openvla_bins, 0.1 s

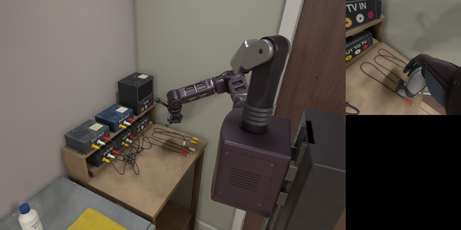R -18 51 1246, -32 87 38, 41 -24 88, 10, tips 14 23 91, 14 56 92, 6 36 62, -8 33 55, -18 33 50. Base. Camera 1619, 3 -86 -51

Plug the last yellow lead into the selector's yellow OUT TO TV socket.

146 137 136 131 131 124 33 128 128 128 128 128 128 128 128 128 128 128 128 128 128 128 128 128 128
